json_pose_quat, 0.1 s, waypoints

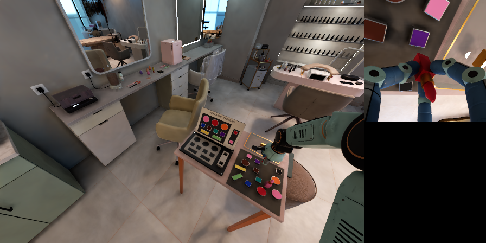R 534 -110 65, 24 -13 -96, 85 -46 28, 18, tips 0 -17 145, 15 8 146, -16 8 145. Base. Camera 51 235 689, 69 22 -69, 31 -95 0
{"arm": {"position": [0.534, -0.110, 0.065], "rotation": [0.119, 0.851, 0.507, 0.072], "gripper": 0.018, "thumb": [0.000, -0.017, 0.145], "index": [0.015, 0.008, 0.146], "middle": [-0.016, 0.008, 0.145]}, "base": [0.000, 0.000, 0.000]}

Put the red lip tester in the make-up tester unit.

{"arm": {"position": [0.532, -0.083, 0.074], "rotation": [0.119, 0.857, 0.496, 0.071], "gripper": 0.004, "thumb": [0.000, -0.007, 0.140], "index": [-0.001, 0.000, 0.137], "middle": [-0.001, 0.001, 0.138]}}
